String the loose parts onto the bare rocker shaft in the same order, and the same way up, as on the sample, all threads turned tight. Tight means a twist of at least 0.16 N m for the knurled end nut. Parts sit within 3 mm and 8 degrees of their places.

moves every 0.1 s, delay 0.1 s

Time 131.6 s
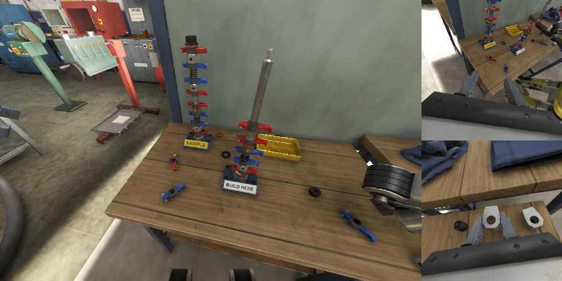C541 R634599285576564492490500400035e632535236 L411538305563564543557500417056e377515211 E500542

R480467542500482499500
R477469543500482499500e497494521 Le500500499
R476469542500482499500e496493521
R475469539500482499500
R473465537501481500500
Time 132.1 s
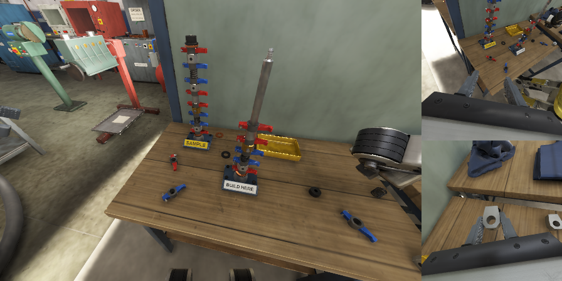C541 R623581308575563518524500403035e630531246 L411538305563564543557500418056e377515210 E500542

R471463532501481500500
R470460526501482499500
R468458519500482499500
R467456514500482499500
R466456508501482499500e495483506
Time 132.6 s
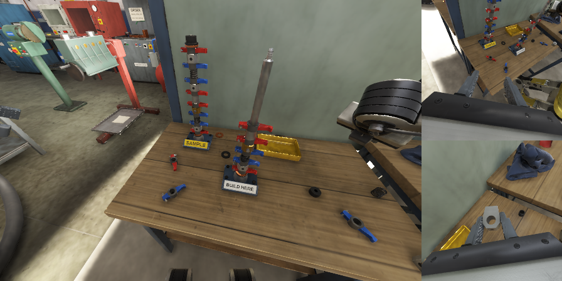C541 R606559323564563544556500417035e628524254 L411538305563564543557500418056e377515211 E500542

R464457503501483500500e494479505
R463459500500483500500
R462460498500483500500
R460461495500483500500
R458462494500482500500
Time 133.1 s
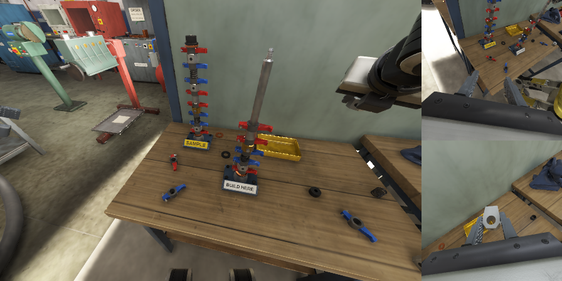C541 R586536324547562563580500440035e624514258 L411538305563564543557500417056e377515211 E500542

R457464493499482500500
R456466493499482501500e487476506
R454468493500482501500e485475506
R453469493500482500500
R451472495499482500500
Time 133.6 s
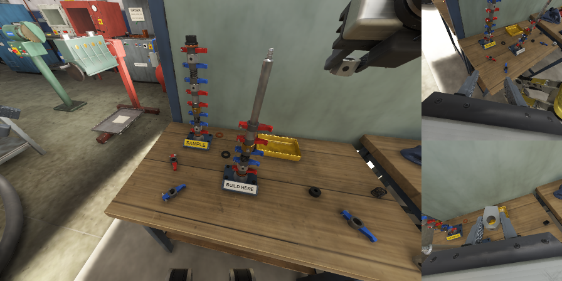C541 R561517320523563574596500471035e617501262 L411538305563564543557500417056e377515211 E500542

R449475498499481501500
R447481502499482501500
R449488507500483500500e476486516
R461496510500487500500e482491513
R476502510500493500500
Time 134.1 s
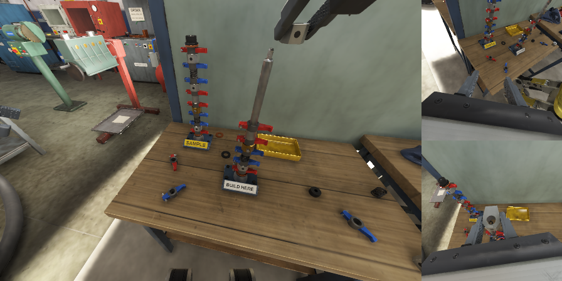C541 R534507321498564577600499504035e605491271 L411538305563564543557500418056e377515210 E500542

R490503506500497501500
R497501502
hold
hold
R501506500
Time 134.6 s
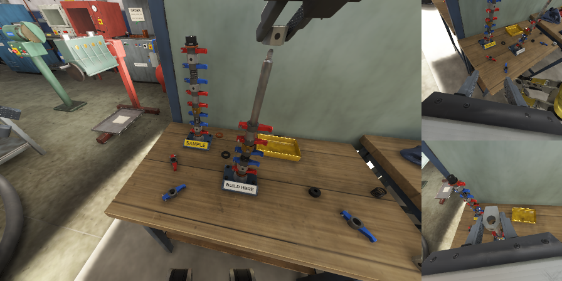C541 R529508323494564576600500508035e602491274 L411538305563564543557500418056e377515211 E500542

R501511500
R500513500
R500514500
R500517500
R500520500500501500500
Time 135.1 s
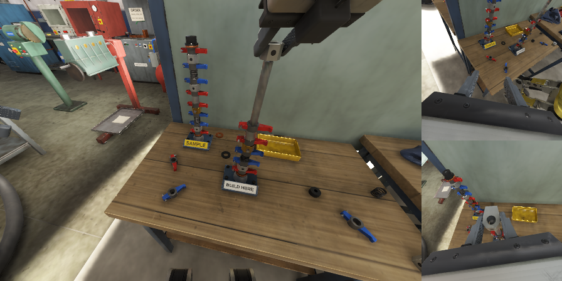C541 R529514323494564576600500508035e603493274 L411538305563564543557500417056e377515210 E500542

R500529500500503499500
R501536500500504500500
R500541500500505500500e496508509
R500542500500506500500e493507511
R500540499500505500500e492509513
